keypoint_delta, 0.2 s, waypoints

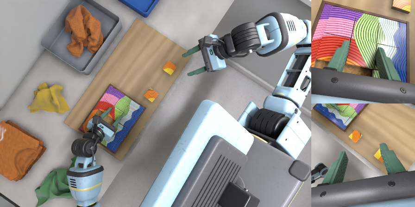R 123 747 189, -68 71 -18, -26 0 97, 60. L -177 946 13, 41 67 61, 83 0 -56, 49. Base. Camera 993, 1 100 6, 100 -1 0

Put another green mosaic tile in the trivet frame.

R500500500 L501501501512500491487500508 B500500500
